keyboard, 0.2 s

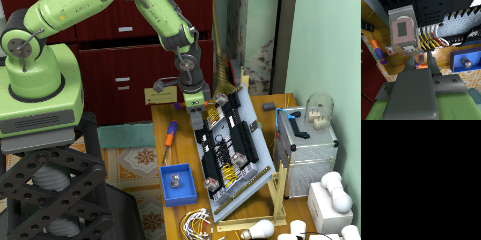R 19 1126 1235, 9 100 1, 14 0 -99, 32. Camera 1212, -2 67 74, 100 2 0

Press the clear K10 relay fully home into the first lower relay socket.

-
